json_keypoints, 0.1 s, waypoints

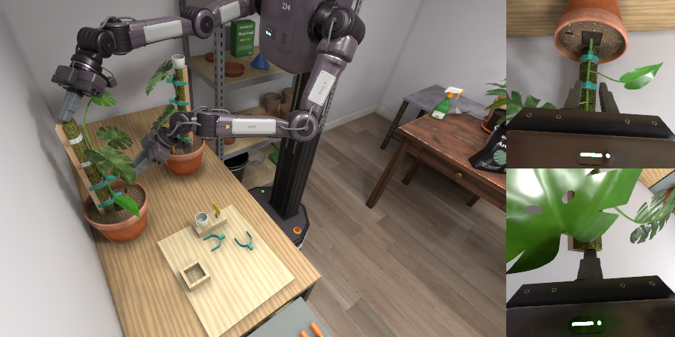R 821 63 1263, 62 49 -62, -63 78 0, 0. L 700 90 1061, 75 -13 -64, 17 98 0, 29. Base. Camera 780 789 1665, -45 -58 -68, -83 55 8
{"right": {"points": [747.3, 4.4, 1337.0, 827.4, 55.5, 1263.0, 814.9, 71.1, 1263.0]}, "left": {"points": [609.8, 105.8, 1138.4, 704.6, 114.0, 1061.2, 696.1, 66.0, 1061.1]}, "base": [0.0, 0.0, 0.000]}

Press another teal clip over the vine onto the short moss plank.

{"right": {"points": [748.7, 3.8, 1320.9, 828.3, 52.9, 1245.0, 815.7, 68.8, 1244.8]}, "left": {"points": [549.3, 159.0, 1105.1, 644.2, 166.5, 1028.0, 635.4, 118.6, 1028.0]}, "base": [0.2, -0.1, -0.001]}
